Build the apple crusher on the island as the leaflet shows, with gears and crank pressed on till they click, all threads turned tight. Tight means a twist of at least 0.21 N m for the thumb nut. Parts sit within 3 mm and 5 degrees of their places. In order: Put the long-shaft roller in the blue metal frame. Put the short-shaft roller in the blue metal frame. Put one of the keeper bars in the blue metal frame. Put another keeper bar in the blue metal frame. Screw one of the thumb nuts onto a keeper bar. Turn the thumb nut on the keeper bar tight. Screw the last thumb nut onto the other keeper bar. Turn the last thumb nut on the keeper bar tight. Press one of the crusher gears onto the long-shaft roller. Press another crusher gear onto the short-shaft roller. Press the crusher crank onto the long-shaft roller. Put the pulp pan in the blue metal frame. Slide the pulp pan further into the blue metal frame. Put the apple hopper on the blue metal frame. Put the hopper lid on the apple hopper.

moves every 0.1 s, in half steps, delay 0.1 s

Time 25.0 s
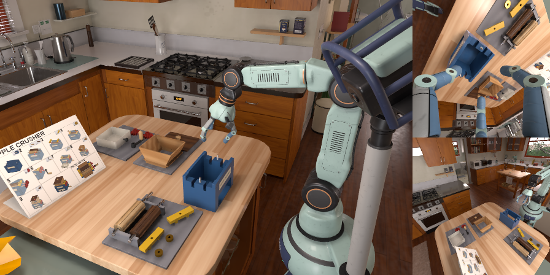C530 R506648516473595515410470530079t500452647i541524647m459524646e596580459

B519515455
B515512465
B512509473
B508506482
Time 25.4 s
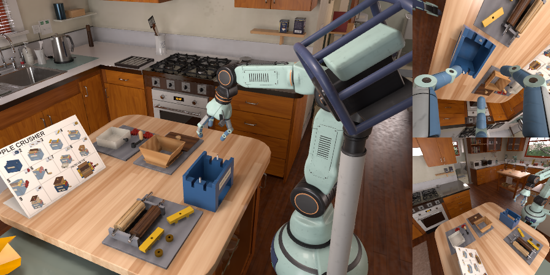C530 R505648521475595518414470540079t500452647i541524647m459524646e589580455

B503503491
hold
hold
hold
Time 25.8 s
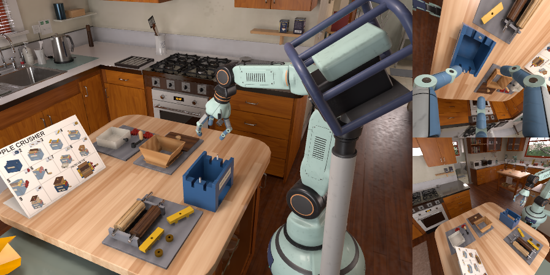C530 R505648523476595519415470543079t500452647i541524647m459524646e586580454

hold
hold
hold
hold
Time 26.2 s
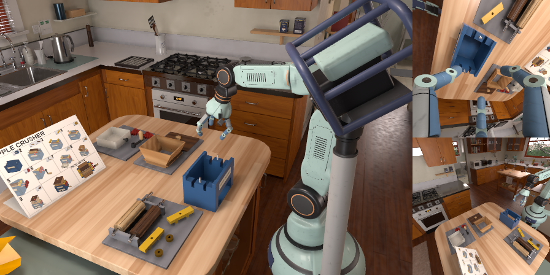C530 R505648523476595519415470543079t500452647i541524647m459524646e586580454

B498503504
B495511511
B492518519
B491520521
B493517517
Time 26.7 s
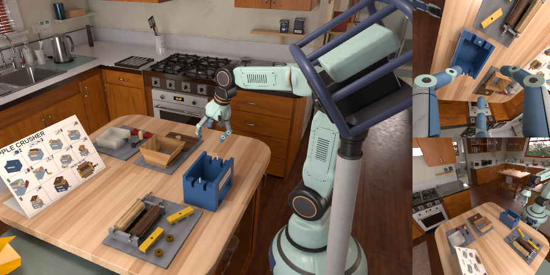C530 R504648514475595518413470540079t500452647i541524647m459524646e588580447

B496509509
hold
hold
hold
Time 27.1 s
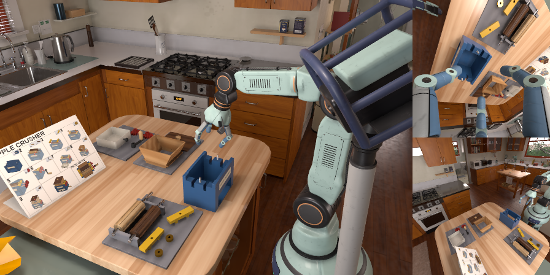C530 R503648508474595518413469538079t500452647i541524647m459524646e589580444

hold
hold
hold
hold
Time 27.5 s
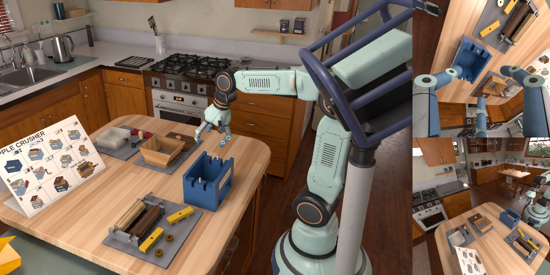C530 R503648508474595518413470538079t500452647i541524647m459524646e589580445

R476514497497500500500
R451530493496500498500
R424548490495500496500
R406560485493500497500
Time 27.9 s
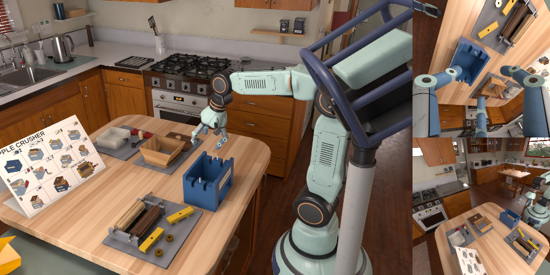C530 R498651508475596516412471538079t500452647i541524647m459524646e585580448

R396568480494500502500
R392570475496498508500
R391572474497498510500
R392570475497500507500
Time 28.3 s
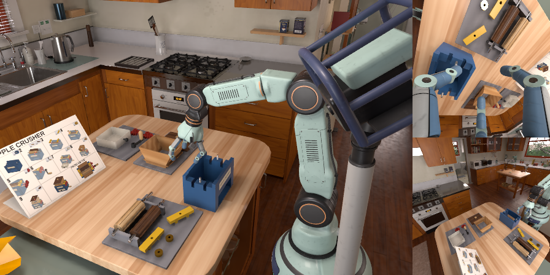C530 R474667503474596512412472539079t500452647i541524647m459524646e564584459

R388572473497500502500
R389572470493500497500
R391572469492500489500
R394572471489500481500
